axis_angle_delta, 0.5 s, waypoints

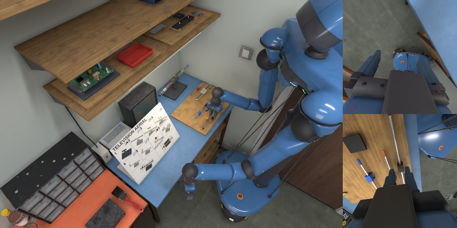R 303 -253 61, 1 -1 -100, -73 68 -1, 25. L 528 260 76, 0 0 -100, 0 -100 0, 94. Base. Camera 591 642 1196, 1 -63 -77, -100 4 -4

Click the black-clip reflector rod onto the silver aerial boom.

right position: -0.1 0.2 -2.4; rotation: 0.44 0.56 -0.70 0.9
base: 0.0 0.0 0.0
